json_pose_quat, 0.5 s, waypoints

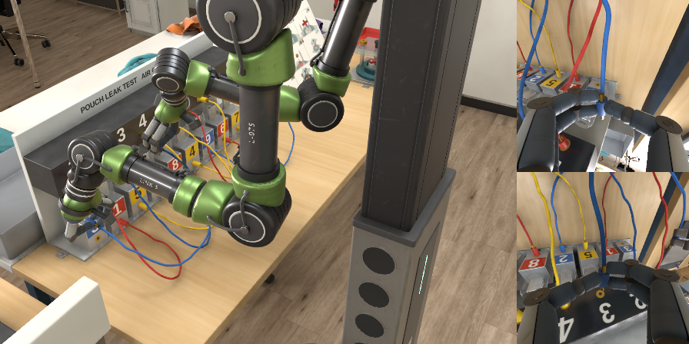R 489 45 237, 27 33 -90, -14 94 30, 5, tips 0 -10 126, 12 12 130, -12 12 131. L 489 276 167, 28 -32 -90, 10 95 -31, 5, tips 0 10 126, 12 -11 130, -12 -12 131. Base. Camera -337 856 971, 45 -68 -58, -84 -53 -2
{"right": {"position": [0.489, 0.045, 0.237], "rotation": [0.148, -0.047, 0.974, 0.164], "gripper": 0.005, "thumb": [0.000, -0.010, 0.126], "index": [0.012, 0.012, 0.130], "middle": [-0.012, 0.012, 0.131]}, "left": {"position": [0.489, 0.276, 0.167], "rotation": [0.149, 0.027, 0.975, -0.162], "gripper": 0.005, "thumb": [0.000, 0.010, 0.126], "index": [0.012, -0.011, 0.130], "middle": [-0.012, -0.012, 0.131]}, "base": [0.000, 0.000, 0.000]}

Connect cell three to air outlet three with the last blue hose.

{"right": {"position": [0.533, 0.056, 0.206], "rotation": [0.149, -0.046, 0.974, 0.164], "gripper": 0.000, "thumb": [0.000, 0.005, 0.116], "index": [0.012, -0.003, 0.121], "middle": [-0.012, -0.004, 0.121]}, "left": {"position": [0.513, 0.224, 0.048], "rotation": [0.152, 0.026, 0.975, -0.160], "gripper": 0.000, "thumb": [0.000, -0.011, 0.109], "index": [0.012, 0.009, 0.117], "middle": [-0.012, 0.009, 0.117]}}
